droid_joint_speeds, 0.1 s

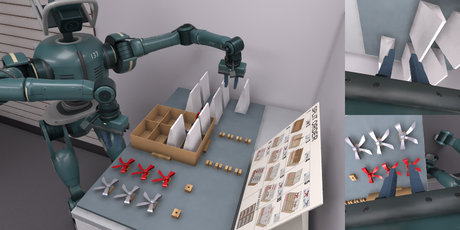R joints 112 21 -105 87 -69 84 -57, 478 -58 189, 0 1 -100, -87 -50 0, 24. L joints 123 72 -117 78 -94 105 -58, 421 562 199, -14 23 -96, -87 -50 0, 30. Torso joints 337. Base. Camera 1148 -334 778, -66 51 -55, 61 80 1

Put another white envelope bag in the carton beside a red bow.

[0.00, 0.00, 0.00, 0.00, 0.00, 0.00, 0.00, 0.78, -0.10, -0.03, -0.01, -0.78, -0.34, -0.16, -0.77, 0.72, 0.000, 0.000, 0.000, 0.00]
